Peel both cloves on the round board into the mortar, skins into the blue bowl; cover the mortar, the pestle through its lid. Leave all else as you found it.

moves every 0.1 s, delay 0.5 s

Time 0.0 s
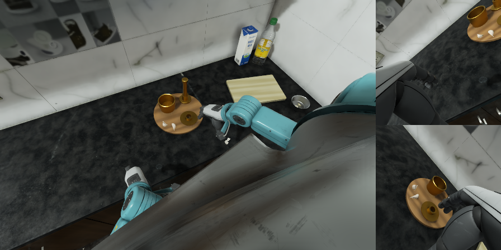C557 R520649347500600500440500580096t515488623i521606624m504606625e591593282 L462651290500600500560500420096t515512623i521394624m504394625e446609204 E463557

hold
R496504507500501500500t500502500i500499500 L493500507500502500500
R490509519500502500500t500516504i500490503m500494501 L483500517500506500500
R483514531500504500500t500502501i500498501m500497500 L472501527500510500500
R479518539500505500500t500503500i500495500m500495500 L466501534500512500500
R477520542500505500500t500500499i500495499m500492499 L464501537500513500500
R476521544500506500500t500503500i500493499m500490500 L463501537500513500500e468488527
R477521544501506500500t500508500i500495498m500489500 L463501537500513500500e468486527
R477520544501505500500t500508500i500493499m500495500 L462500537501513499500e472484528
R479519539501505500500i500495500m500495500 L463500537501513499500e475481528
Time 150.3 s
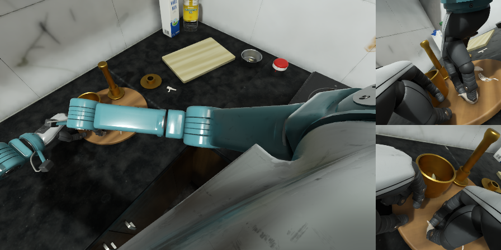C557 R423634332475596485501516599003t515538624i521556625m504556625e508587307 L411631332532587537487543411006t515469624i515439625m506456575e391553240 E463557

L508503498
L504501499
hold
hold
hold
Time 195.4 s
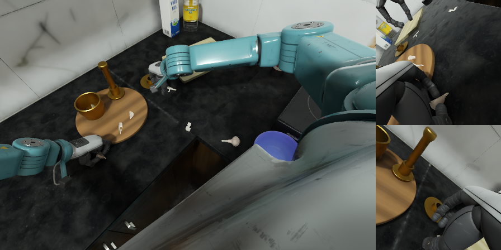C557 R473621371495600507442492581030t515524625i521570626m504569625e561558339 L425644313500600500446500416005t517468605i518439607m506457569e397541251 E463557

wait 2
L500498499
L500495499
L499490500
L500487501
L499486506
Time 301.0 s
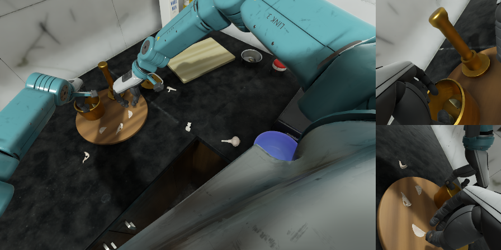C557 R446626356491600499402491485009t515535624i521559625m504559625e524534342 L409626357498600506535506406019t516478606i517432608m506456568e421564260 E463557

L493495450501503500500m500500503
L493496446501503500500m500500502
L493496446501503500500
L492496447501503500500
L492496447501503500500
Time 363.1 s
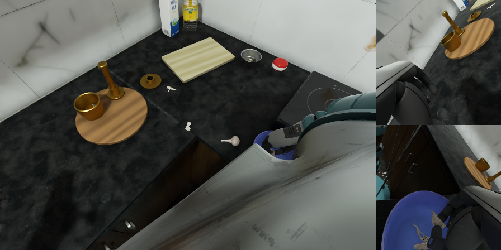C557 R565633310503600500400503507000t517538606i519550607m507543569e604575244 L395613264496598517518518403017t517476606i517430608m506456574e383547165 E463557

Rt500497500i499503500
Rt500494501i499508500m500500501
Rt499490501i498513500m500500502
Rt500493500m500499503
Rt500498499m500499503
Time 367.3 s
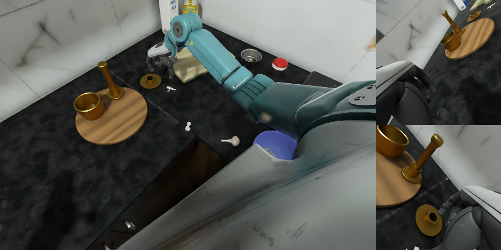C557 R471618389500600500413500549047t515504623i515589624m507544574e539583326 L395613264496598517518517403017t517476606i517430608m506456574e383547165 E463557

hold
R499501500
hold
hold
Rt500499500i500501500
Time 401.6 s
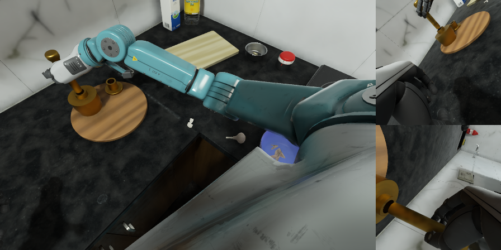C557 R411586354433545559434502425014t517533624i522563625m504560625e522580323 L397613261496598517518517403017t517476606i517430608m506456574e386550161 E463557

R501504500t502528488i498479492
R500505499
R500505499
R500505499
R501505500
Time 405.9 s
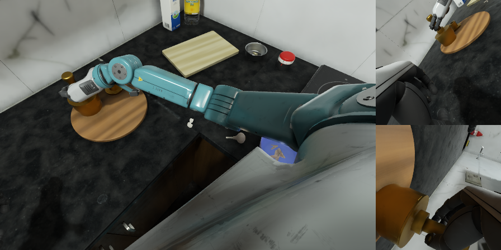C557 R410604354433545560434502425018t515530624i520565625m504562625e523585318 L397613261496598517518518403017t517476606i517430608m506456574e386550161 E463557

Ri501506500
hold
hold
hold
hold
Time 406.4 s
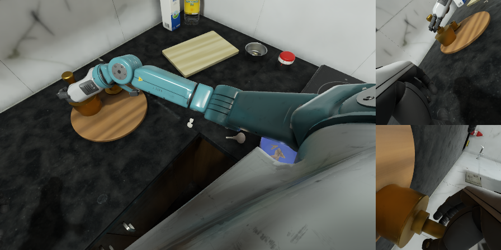C557 R410604354433545560434502425046t515517624i520579625m504577625e523585318 L397613261496598517518518403017t517476606i517430608m506456574e386550161 E463557

hold
R507495494
R514491488
R519488484
R520486483
R522483486
R525480493
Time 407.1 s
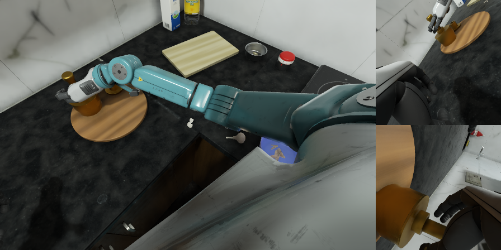C557 R411604353433545559434502425052t515514624i521580625m504581625e524585318 L397613261496598517518517403017t517476606i517430608m506456574e386550161 E463557

R528476504
R531471515
R532469520
R532469520
R527473517
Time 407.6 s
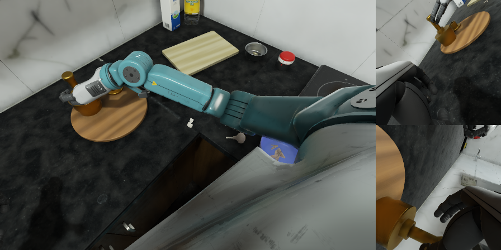C557 R421597347434545560434502425052t515514624i521580625m504581625e533589318 L397613261496598517518518403017t517476606i517430608m506456574e386550161 E463557

R520480513
R511489507
hold
hold
hold
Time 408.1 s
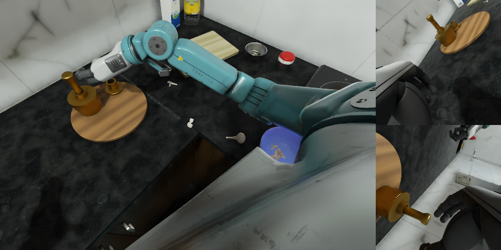C557 R437582354433545560434502425052t515514624i521580625m504581625e545585324 L397613261496598517518518403017t517476606i517430608m506456574e386550161 E463557

hold
hold
hold
hold
hold
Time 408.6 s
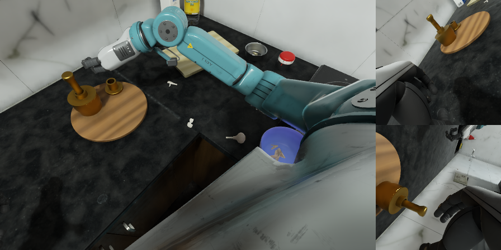C557 R441578357433545560434502425052t515514624i521580625m504581625e549582326 L397613261496598517518517403017t517476606i517430608m506456574e386550161 E463557

hold
hold
hold
hold
hold
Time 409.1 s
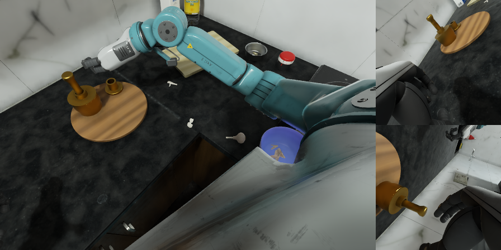C557 R441578357433545560434502425052t515514624i521580625m504581625e549582326 L397613261496598517518518403017t517476606i517430608m506456574e386550161 E463557

done
